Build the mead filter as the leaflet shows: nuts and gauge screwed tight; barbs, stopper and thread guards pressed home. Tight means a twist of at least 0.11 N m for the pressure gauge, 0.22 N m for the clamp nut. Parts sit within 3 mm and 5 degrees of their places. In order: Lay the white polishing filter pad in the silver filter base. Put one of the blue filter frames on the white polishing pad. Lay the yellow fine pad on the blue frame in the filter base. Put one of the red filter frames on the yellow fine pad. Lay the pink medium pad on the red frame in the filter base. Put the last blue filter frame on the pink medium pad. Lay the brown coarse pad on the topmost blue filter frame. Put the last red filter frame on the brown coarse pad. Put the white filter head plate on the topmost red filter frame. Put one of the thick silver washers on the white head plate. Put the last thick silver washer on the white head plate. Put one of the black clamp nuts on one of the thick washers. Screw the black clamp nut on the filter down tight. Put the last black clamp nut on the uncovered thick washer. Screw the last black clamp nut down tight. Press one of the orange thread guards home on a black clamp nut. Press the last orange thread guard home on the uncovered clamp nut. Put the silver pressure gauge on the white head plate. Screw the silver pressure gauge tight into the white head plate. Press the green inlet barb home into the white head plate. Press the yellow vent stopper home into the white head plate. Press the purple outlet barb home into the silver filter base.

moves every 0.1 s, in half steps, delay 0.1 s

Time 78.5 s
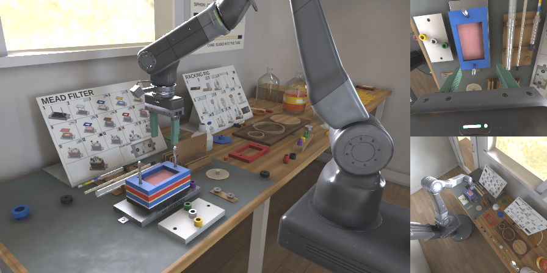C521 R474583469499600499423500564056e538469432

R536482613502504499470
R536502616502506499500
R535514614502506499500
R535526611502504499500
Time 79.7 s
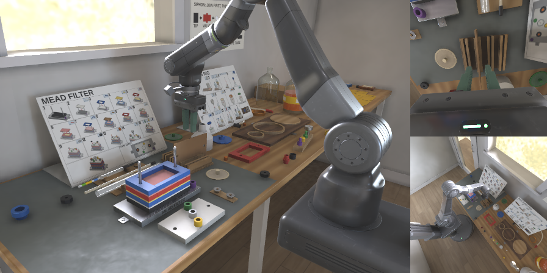C521 R488596516500600500427500568026e534480458

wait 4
R501498497
hold
hold
hold
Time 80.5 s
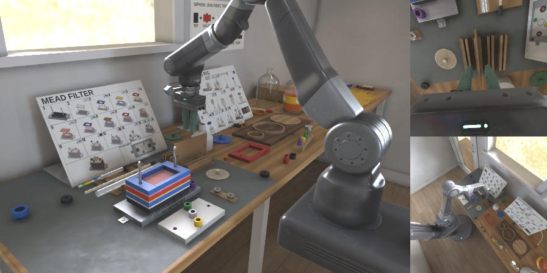C521 R488596516500600500428500569026e534481458

R503508501
R507518505
R507532505
R506542503
R504544500
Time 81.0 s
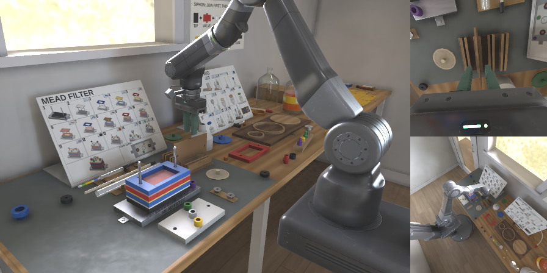C521 R489601517500600500428500569026e532483461

R502538499
R502526499
R502516499
hold
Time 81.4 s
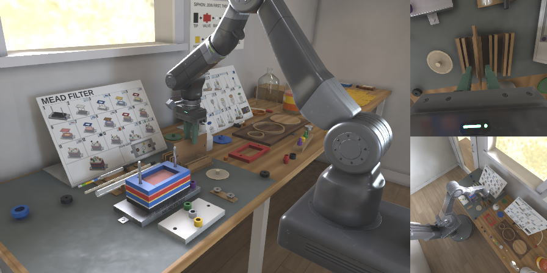C521 R489609517500600500428500569026e529486463

hold
R501498497500498500474
hold
hold
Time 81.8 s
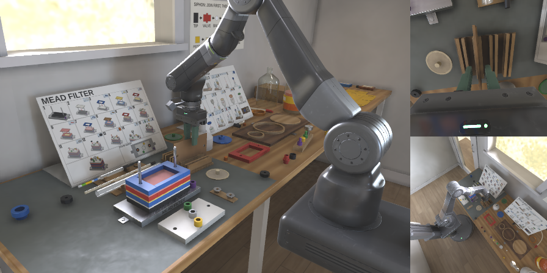C521 R489609517500600500427500568026e529486463

hold
hold
hold
hold
